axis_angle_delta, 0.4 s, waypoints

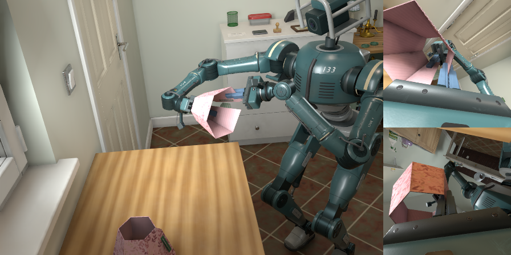R 490 -180 991, -29 96 -7, -76 -27 -60, 1. L 456 -129 1073, 35 -91 -23, -73 -41 54, 1. Base. Camera 1363 799 1667, -54 -69 -49, -76 65 -8

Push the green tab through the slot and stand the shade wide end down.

right position: -0.6 -0.1 0.7; rotation: 0.58 0.60 0.55 3.2; gripper: 0.0
left position: 0.0 0.0 0.0; rotation: -0.55 0.00 -0.83 0.3; gripper: 0.0
base: 0.0 0.0 0.0
